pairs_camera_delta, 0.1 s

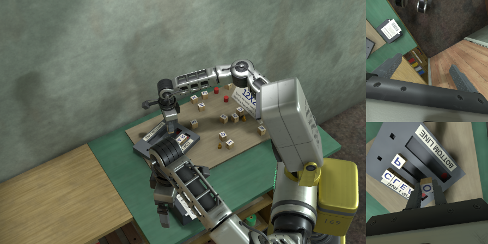R -54 18 1839, 4 67 74, -29 -70 66, 25. L -30 211 1171, 4 67 74, -23 73 -65, 110. Base. Camera 1453, -4 -67 -74

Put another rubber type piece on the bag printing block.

R: position x=-17 y=+27 z=-14 rotation rx=-1.0 ry=-14.6 rz=-15.3 grip=-25 | L: position x=+0 y=+0 z=+0 | base forward=+0 left=+0 turn_left=+0.0
